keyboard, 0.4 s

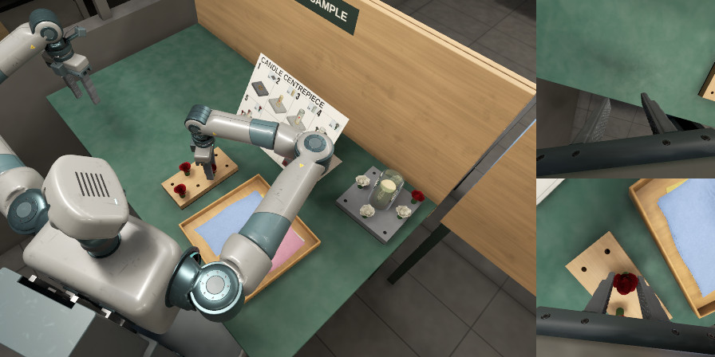R -189 1015 686, 0 100 0, -5 0 -100, 43. L -595 839 860, 0 100 0, 92 0 -39, 61. Base. Camera 1078, 1 84 54, 100 -1 0

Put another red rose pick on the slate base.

R> r4 x3
